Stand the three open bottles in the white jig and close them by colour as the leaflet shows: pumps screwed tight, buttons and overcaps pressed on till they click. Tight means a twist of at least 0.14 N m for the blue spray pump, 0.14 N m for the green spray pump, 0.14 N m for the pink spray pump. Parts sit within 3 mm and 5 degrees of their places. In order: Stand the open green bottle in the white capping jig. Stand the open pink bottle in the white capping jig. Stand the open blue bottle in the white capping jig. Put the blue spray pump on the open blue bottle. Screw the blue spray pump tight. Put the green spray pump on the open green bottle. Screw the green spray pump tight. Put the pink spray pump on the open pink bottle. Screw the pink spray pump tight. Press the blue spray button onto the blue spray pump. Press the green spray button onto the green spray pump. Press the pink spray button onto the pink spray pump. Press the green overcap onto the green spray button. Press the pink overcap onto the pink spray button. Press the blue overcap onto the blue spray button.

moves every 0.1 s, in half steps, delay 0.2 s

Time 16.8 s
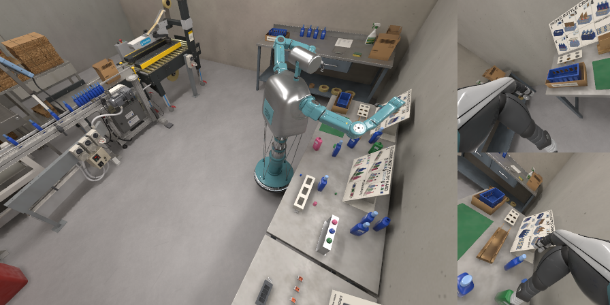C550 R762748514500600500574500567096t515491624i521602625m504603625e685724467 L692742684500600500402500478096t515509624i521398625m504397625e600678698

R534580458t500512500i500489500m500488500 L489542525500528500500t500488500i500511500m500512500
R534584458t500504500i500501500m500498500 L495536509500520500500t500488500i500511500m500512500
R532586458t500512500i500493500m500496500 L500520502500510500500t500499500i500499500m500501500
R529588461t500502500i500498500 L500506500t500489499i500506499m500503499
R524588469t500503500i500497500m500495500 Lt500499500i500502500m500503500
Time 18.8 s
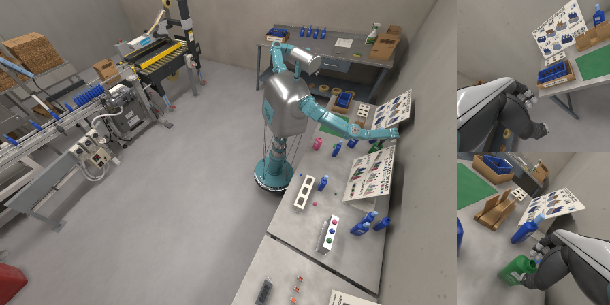C550 R774797498500600500571500570041t516520624i521575625m504576625e689739480 L689750690500600500400500501048t515485624i521422625m504422625e595691703

R500508500
Rt500498501
hold
Rt500503500i500498500m500498500
Rt500506500i500496500m500496500
Rm500496500
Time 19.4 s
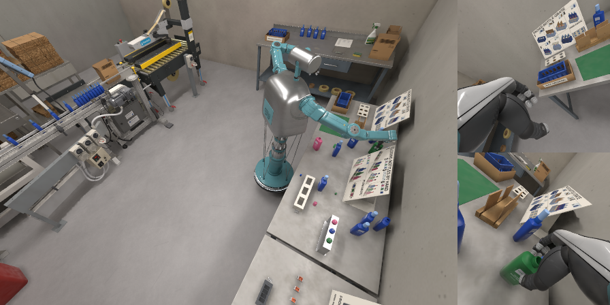C550 R774801498500600500571500571044t515517625i521576625m504577625e689741482 L689750690500600500400500501048t515485624i521422625m504422625e595691703

Rt500504500i500496500m500496500
Rt500504500i500496500m500496500
Rt500504500i500496500m500496500
Rt500499500i500501500m500496500
Rm500496500
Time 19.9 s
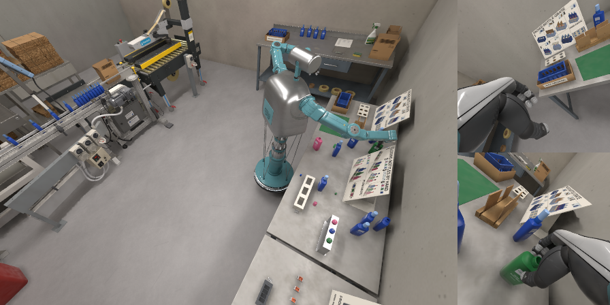C550 R774801498500600500571500571032t516524625i521570625m504570625e689741482 L689750690500600500400500501048t515485624i521422625m504422625e595691703

Rt500505499i500498500m499500500
Rt500511498i500494499m500500499
R500498500t501515497i500492499m500498499
R498482500t501512498
R496458497500502500500t501511497m500496499
R481430487500508500500i499492498m500495499e470478436
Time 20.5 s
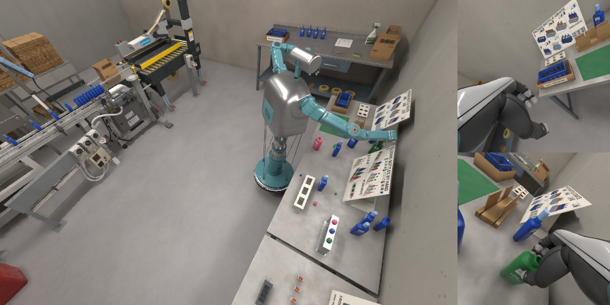C550 R774801498500600500571500571030t515525624i521570625m504570625e689741482 L689750690500600500400500501048t515485624i521422625m504422625e595691703

R460410479500514500500
R441406470502522500500
R432410467502526500500
R426416464502528500500
R422418464502528500500
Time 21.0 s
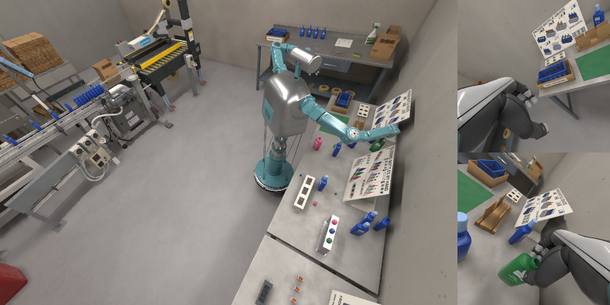C550 R767783494501600499577500563029t515525624i521569625m504569625e680735464 L689750690500600500400500501048t515485624i521422625m504422625e595691703

R418422461502530502500
R418424461502530502500
R420426461502530502500
R424428462502528500500
R439444470500524500500
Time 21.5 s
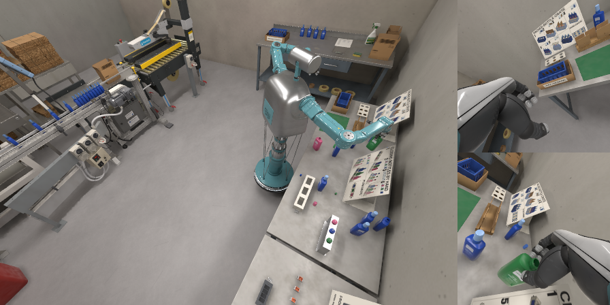C550 R746762484501600500591500541029t516525624i520569625m504569625e659719445 L689750690500600500400500501048t515485624i521422625m504422625e595691703

R458462480500516502500
R479480489
R495492495502502500500
hold
hold
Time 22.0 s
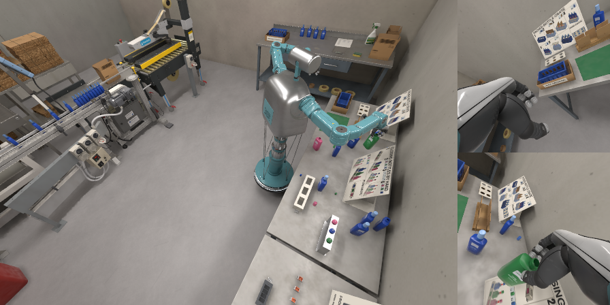C550 R733750478500600500597500524029t516525624i520569625m504569625e644704440 L689750690500600500400500501048t515485624i521422625m504422625e595691703

hold
B499500494
B498500484
B497500473
B496500462
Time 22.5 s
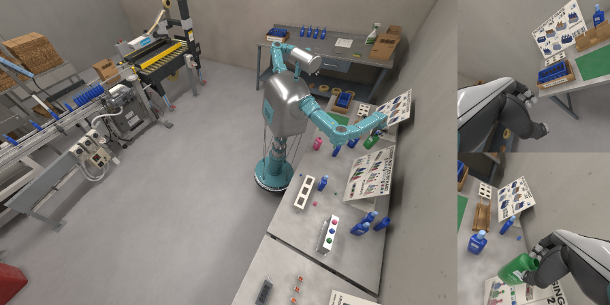C550 R732750477500600500597500523029t516525624i520569625m504569625e642704440 L690750690500600500400500502048t515485624i521422625m504422625e596691703

B495500452
Rt500511498 B494500444
B493500437
B493500431
B492500427
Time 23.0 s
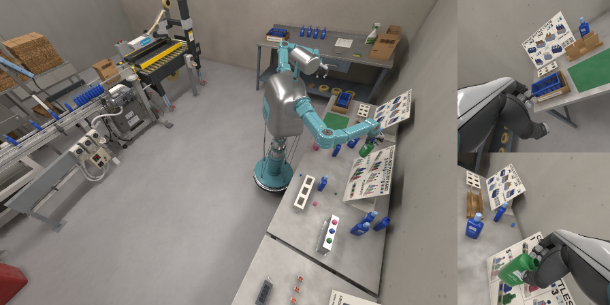C550 R713750457501600500600499508029t515525624i520569625m504569625e619704435 L706750674500600500402500517048t515485624i521422625m504422625e614691702

B492500424
B492500423
B492501425
R500498500500500502500 B492501427
R500498502 B493500431
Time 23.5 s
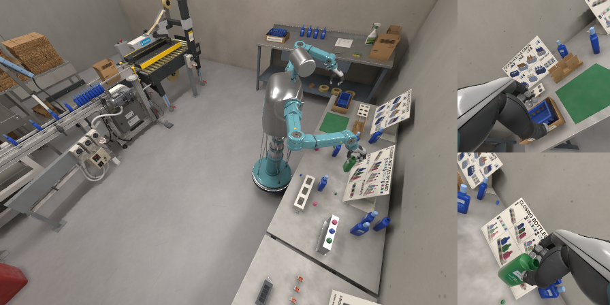C550 R673750430501600500598499479029t515525624i520569625m504569625e576704435 L726750640500600500410500544048t515485624i521422625m504422625e647690692

B493500437
B494500444
B495500452
B496500462
B497500472
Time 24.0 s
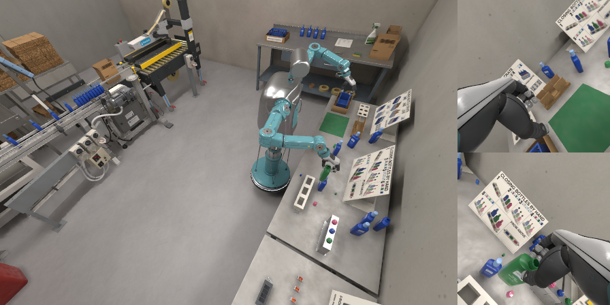C550 R631750416500600500589500455029t515525624i520569625m504569625e539704446 L736750606500600500425500566048t515485624i521422625m504422625e672690677

B498500483
hold
hold
hold
hold
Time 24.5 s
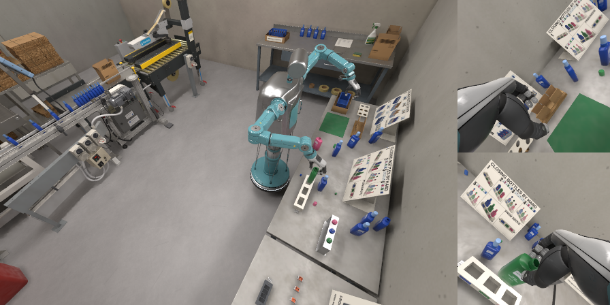C550 R615750414500600500585500447029t515525624i520569625m504569625e527704452 L738750593500600500431500572048t515485624i521422625m504422625e681691669

hold
R500502500
R500512500
R498528500
R496554499
R496576499
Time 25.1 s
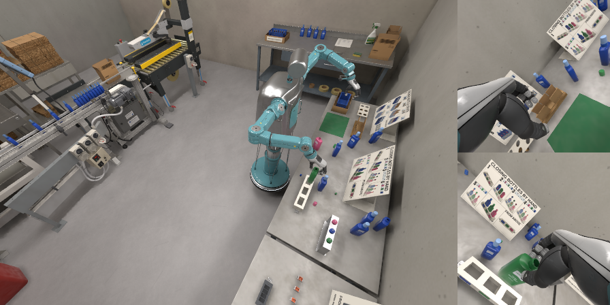C550 R615751414500600500585500447029t515525624i520569625m504569625e527704452 L738750593500600500431500572048t515485624i521422625m504422625e680691670

R496590499
R498592500
R498592500t500511498m501495498
R498586500
R498564500
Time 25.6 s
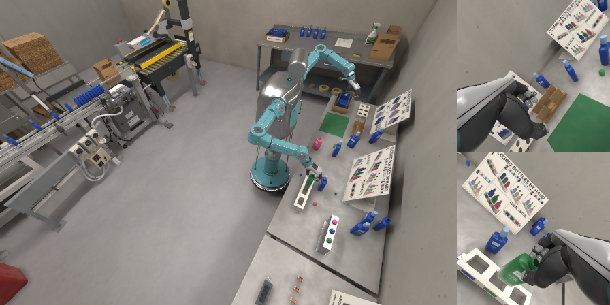C550 R614771414500600500585500447029t515525624i520569625m504569625e528706451 L738750593500600500431500572048t515485624i521422625m504422625e680691670

R500540500
R500518502
R500506502
hold
hold
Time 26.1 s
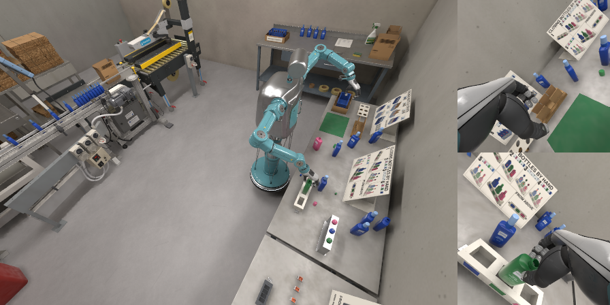C550 R614786413500600500585500447029t515525625i521569625m505569625e530711449 L738750593500600500431500572048t515485624i521422625m504422625e680691670

R502502500500502502500
R502508500500504502500
R502518500500504502500
R500530500
R500536500
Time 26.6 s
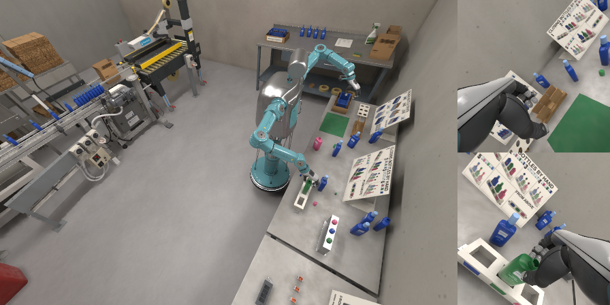C550 R614787414499600500584501446029t515525625i521569625m505569625e531711449 L738750593500600500431500572048t515485624i521422625m504422625e680691670

R500536500
R500528500
R500518500
hold
hold
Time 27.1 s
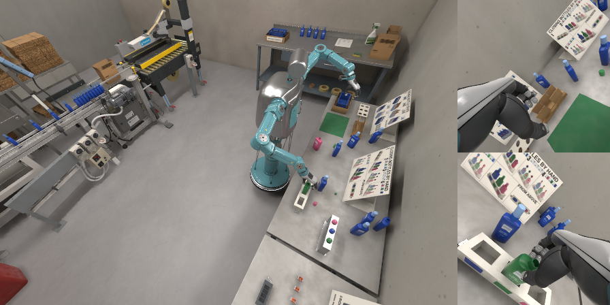C550 R614795414499600500584501445029t515525625i521569625m505569625e533715448 L738750593500600500431500572048t515485624i521422625m504422625e681691670

hold
R500502500t500506499i500497499m500498499
Rt500499500i500499500m500499500
Ri500501500m500501500
Rt500499500i500502500m500502500
Rt500498500i500503500m500503500
Rt500497500i500503500m500503500
Rt500495500i500504500m500504500
hold
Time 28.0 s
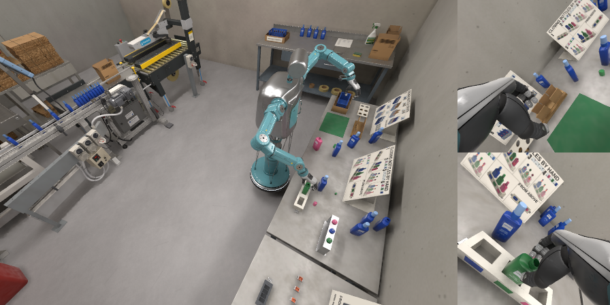C550 R614796414499600500584501445035t515522625i521572625m505572625e533716448 L738750593500600500431500572048t515485624i521422625m504422625e681691670

hold
hold
Rt500500499
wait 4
R500480500t500494500i500506500m500507500
R501460504i500507500
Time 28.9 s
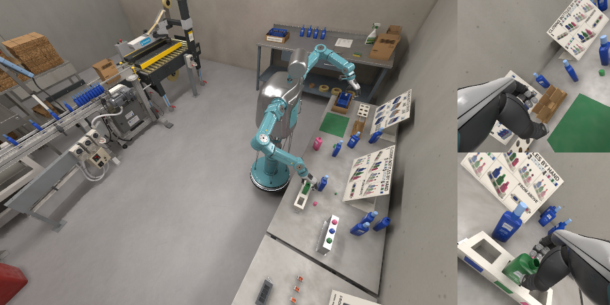C550 R614796414499600500584501445042t515518624i521575625m505575625e533716448 L738750593500600500431500572048t515485624i521422625m504422625e681691670

R511446522500498500500t500495500
R522446547500494500500
R537464573500492500500
R548486593500490500500
R553500602502490500500
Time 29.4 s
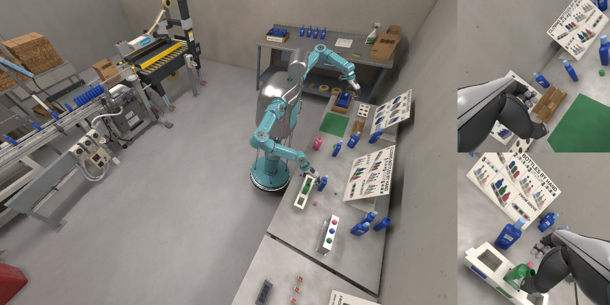C550 R618785420499600500585501447055t515512624i521582625m504582625e531712448 L738750593500600500431500572048t515485624i521422625m504422625e681691670

R551500601502488500500
R551500603500486500500
R551500603500484500500
R553500602500482500500
R553500602502482500500e564560490
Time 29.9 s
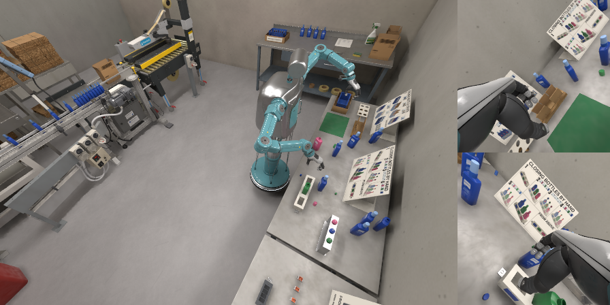C550 R631785447499600500590501457055t515512624i521582625m505582625e537721446 L738750593500600500431500572048t515485624i521422625m504422625e681691670

R551500603502480500500
R551500603500476500500
R551500603500474500500
R553500604500472498500
R553500602500468498500
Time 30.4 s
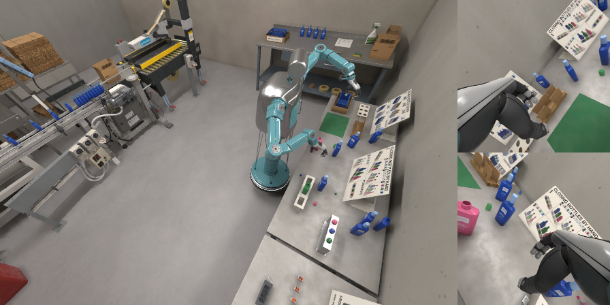C550 R645785475499600500597501475055t515512624i521582625m505582625e555737444 L738750593500600500431500572048t515485624i521422625m504422625e681690670

R551500601500464500500e592536520
R551500603502462500500e592528524
R551500603502462498500e591524532
R551500601500462498500
R546504593500462498500
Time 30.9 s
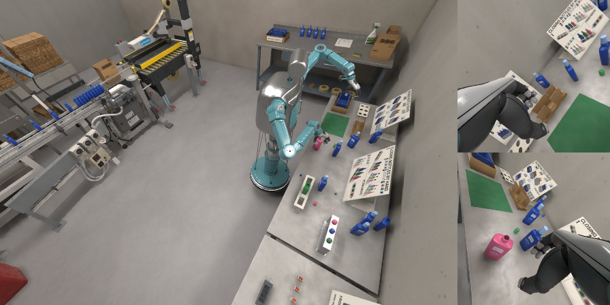C550 R658785502499600500600501506055t515512624i521582625m505582625e580749450 L738750593500600500431500572048t515485624i521422625m504422625e681690670

R532516565502474498500
R516524530502488498500
R505518509500496500500
hold
hold
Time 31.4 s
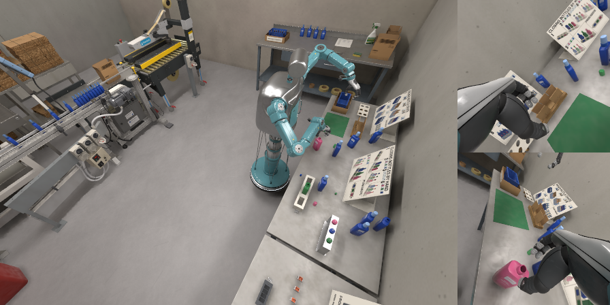C550 R667788519500600500596500528055t515512624i521582625m505582625e596754458 L738750593500600500431500572048t515485624i521422625m504422625e681690670

hold
R496516499500498498500t500505500i500495500m500495500
R494530501500494498500
R496542499
R498544500t501504500m499500500
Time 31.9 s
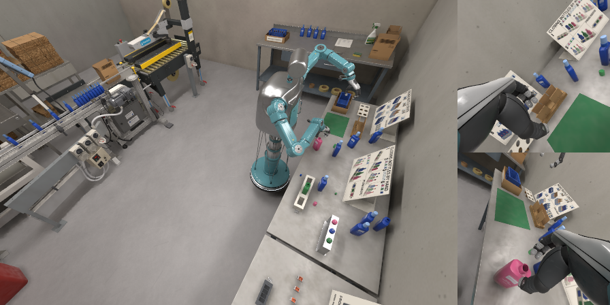C550 R667790519500600500596500529053t515513624i521581625m505581625e595755459 L738750593500600500431500572048t515485624i521422625m504422625e681691670

R498542500t500501500m500499500
R500534500t500502500i500498500m500499500
R500520500t500499500i500499500
hold
hold
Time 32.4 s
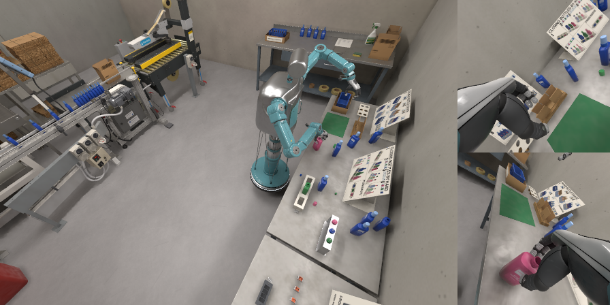C550 R666801519500600500595500531043t515518624i521576625m504577625e592759460 L738750593500600500431500572048t515485624i521422625m504422625e681691670

hold
Rt500504500i500496500m500495500
hold
Ri500496500m500495500
Rt500503500i501496500m500495500
Rt500503500i501496500m500495500
Rt500503500i500496500m500495500
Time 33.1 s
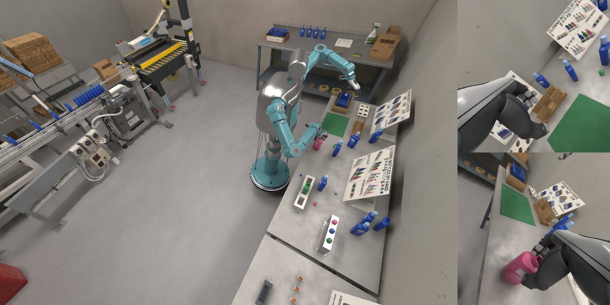C550 R666801519500600500595500531037t515520624i521573625m504572625e591759460 L738750593500600500431500572048t515485624i521422625m504422625e681691670

Rt500499500i500496500m500501500
Ri500498500m500501500
Rt500506499i500498499m500498499
Rt501513498i499495499m500495499
Rt501517497i499492498m500494499
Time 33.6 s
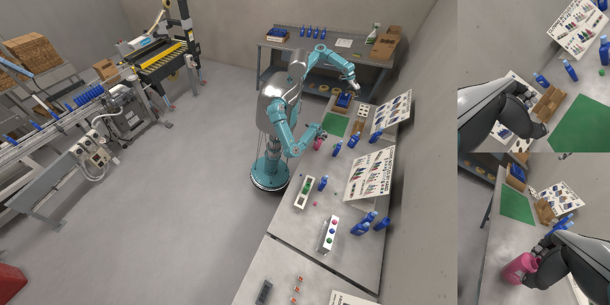C550 R666801519500600500595500531033t515521624i521568625m504569625e591759460 L738750593500600500431500572048t515485624i521422625m504422625e681691670

Rt501515497i500491498m500494498
R500490500i500489497m500493498
R500472500t501514497
R500442500m500493498
R500412498
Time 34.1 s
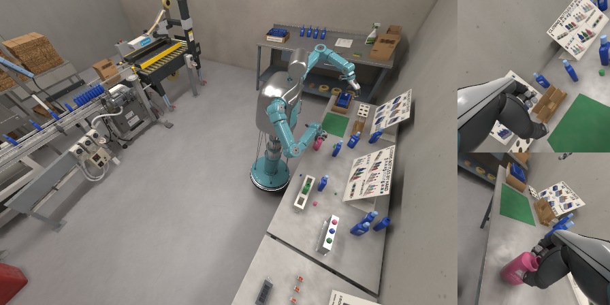C550 R666801519500600500595500531029t515524624i521568625m504568625e591759460 L738750593500600500431500572048t515485624i521422625m504422625e681691670

R497394492e529450478
R492388483e524442473
R484392470500502502500e510440469
R475398456500504502500
R468412439
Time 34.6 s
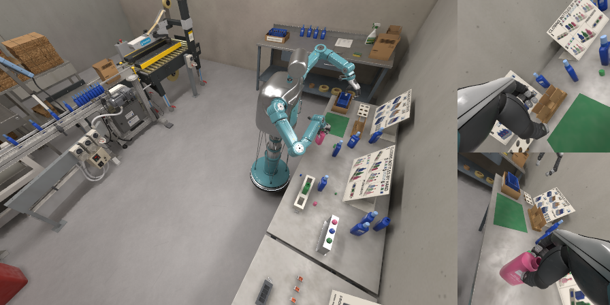C550 R665778517501600500595499531029t515523624i521567625m504567625e597749456 L738750593500600500431500572048t515485624i521422625m504422625e681691670

R460430422502504500500
R453450409502506500500
R450466403500508500500
R448482400500508502500
R449494399500508502500
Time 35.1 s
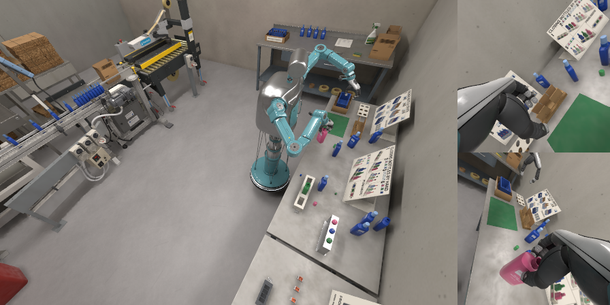C550 R656757500501600501596499527029t515523624i521567625m504567625e585736445 L738750593500600500431500572048t515485624i521422625m504422625e681691670

R449498399500508502500
R449500399500510500500
R447500398500512500500
R447500398498514500500
R447498398498516502500
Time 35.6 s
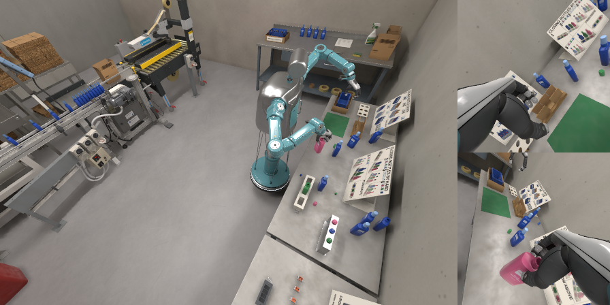C550 R643755474500600501598500520029t515523624i521567625m504567625e555726442 L738750593500600500431500572048t515485624i521422625m504422625e680691670

R449500399500516502500
R449500399500518500500
R446500400500520500500
R446498400498522500500
R447498398498524502500
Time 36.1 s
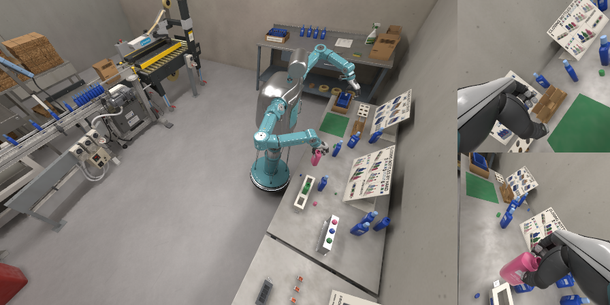C550 R629755446500600501600500506029t515523624i521567625m504567625e534712447 L738750593500600500431500572048t515485624i521422625m504422625e680691670

R447502398500526502500e480484514
R448506400500528500500e489492509
R448514400498530500500
R450526405498532502500
R453542411500532500500
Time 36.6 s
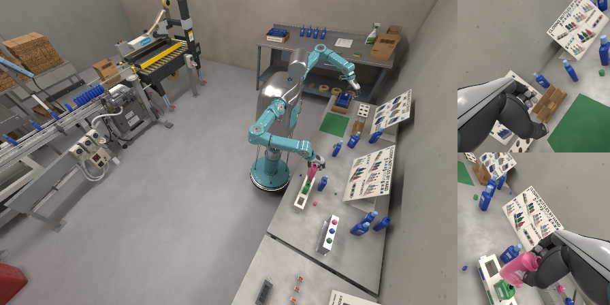C550 R615755419500600501599500483029t515523624i521567625m504567625e527705452 L738750593500600500431500572048t515485624i521422625m504422625e680691670

R458564422500532500500t500516496i499491498
R468584439498532502500
R481598461498530502500
R491592479500522500500
R497570494500512500500
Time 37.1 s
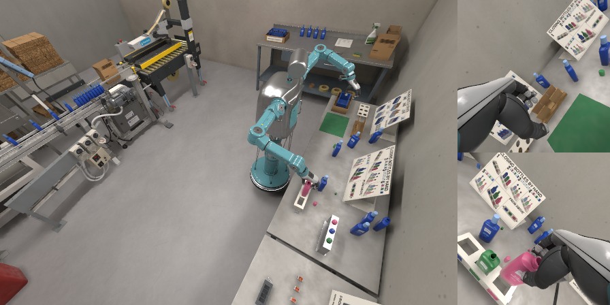C550 R604769397500600500590500456029t515524624i521567625m504567625e528707451 L738750593500600500431500572048t515485624i521422625m504422625e680691670

R500542500
hold
hold
hold
hold
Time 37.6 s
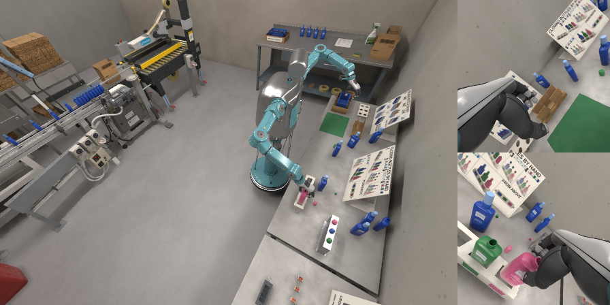C550 R602785394500600500584500446029t515524624i520567625m504567626e530711449 L738750593500600500431500572048t515485624i521422625m504422625e680691670

R502506500
R504514501500498502500
R504518501
R502518500500498502500
R502522502
R500526500
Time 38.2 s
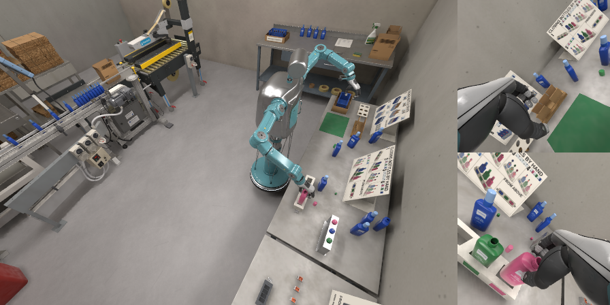C550 R603787394499600500585501447029t515524624i520567625m504567626e531712449 L738750593500600500431500572048t515485624i521422625m504422625e680691670

R500536500
R500544500
R500538500
R500524500
hold
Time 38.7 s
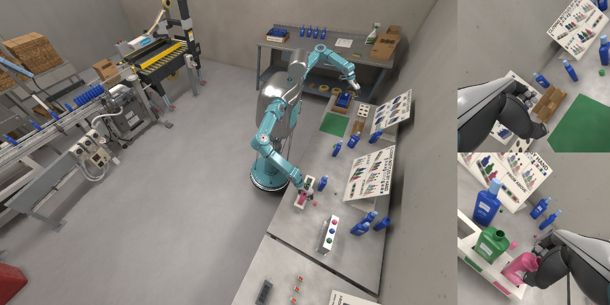C550 R603796394498600500585502448029t515524624i520567625m504567626e533716447 L738750593500600500431500572048t515485624i521422625m504422625e680691670

R500502502
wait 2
R500502500t500511497i500493498m500495498
Rt500504499i500498499m500498499
Rt500499500i500501500m500501500
Rt500499500i500502500
Rt500499500i500502500m500502500
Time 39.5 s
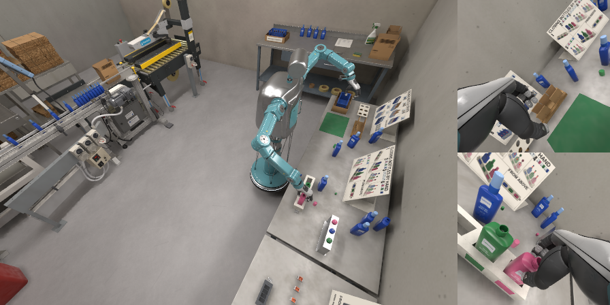C550 R603799394498600500585501448030t514523624i521568625m504568625e534718447 L738750593500600500431500572048t515485624i521422625m504422625e680691670

Rt500498500i500502500m500503500
Rt500495500i500506500m500507500
hold
Rt501498500m500503500
hold
Rt501501500
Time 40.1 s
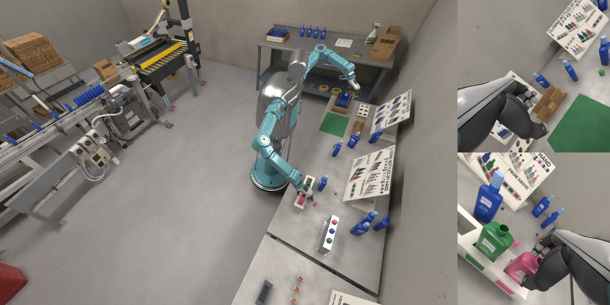C550 R603799394498600500585502448042t514518624i521574625m504575626e534718447 L738750593500600500431500572048t515485624i521422625m504422625e680691670

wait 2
R500482500t500495500i500506500m500506499
R500462498t500489500i500511500m500511499
R505434493498496500500t500484500i500516500m500516500
R513414481496490499500
R523410467494482503500
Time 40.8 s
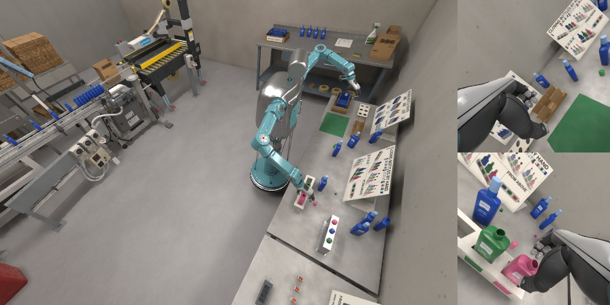C550 R603794394498600500585502448058t515511624i521584625m504584625e533716447 L738750593500600500431500572048t515485624i521422625m504422625e680691670

R530418456492478503500
R527438461492480503500
R518460474494486501500
R508480487
hold
